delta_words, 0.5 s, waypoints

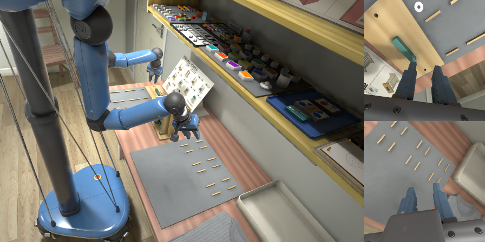R 157 645 685, 47 85 24, 87 -40 -28, 31. L -62 823 1377, -4 98 21, -94 -11 32, 29. Base. Camera 954, 11 64 76, 99 -17 0

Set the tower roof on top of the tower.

R right 0 L right 32 down 42 away 1 tipnear 8 ccw 33 tipright 5 B500500500
